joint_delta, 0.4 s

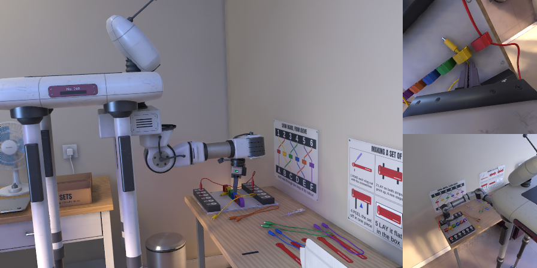R joints 3 91 -99 87 -82 79 -76, 647 381 31, -12 5 -99, 37 93 1, 1. Torso joints 612. Base. Camera 43 -1409 608, 24 96 -16, 97 -25 -5

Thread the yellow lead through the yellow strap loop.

R500504494522489496523499 B500500500
